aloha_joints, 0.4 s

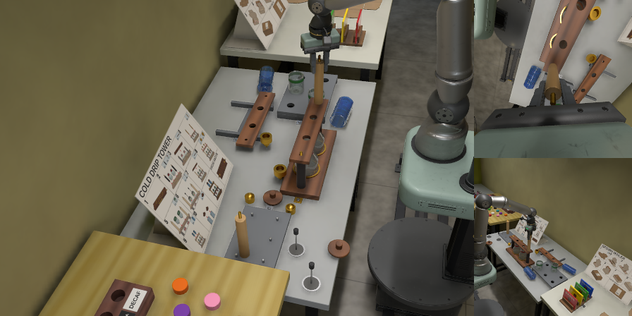R joints 9 2 1 111 0 66 -127, 435 -56 295, 0 0 -100, 88 48 0, 28. Torso joints 417. Camera 178 1348 1217, 28 -69 -67, -95 -30 -8
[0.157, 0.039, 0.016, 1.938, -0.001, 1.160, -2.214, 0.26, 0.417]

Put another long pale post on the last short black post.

[0.136, 0.040, -0.004, 1.938, -0.003, 1.161, -1.377, 0.00, 0.417]
